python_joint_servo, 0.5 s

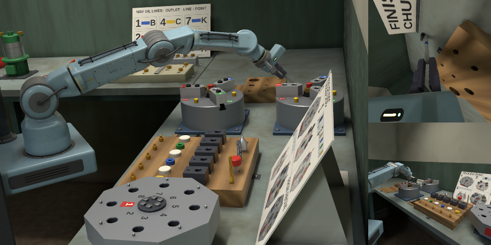R joints 10 71 19 34 -40 39 -86, 910 -83 87, 69 -10 -71, -71 6 -70, 9. Torso joints 457. Base. Camera -163 -1643 622, 37 86 -35, 90 -42 -9
arm.servo_j([0.171, 1.242, 0.330, 0.585, -0.699, 0.674, -1.502])
arm.gripper.move(0.009)
torso.move(0.457)
base.move(0.000, 0.000, 0.000)

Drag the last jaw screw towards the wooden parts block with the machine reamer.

arm.servo_j([0.173, 1.271, 0.352, 0.494, -0.695, 0.702, -1.566])
arm.gripper.move(0.000)
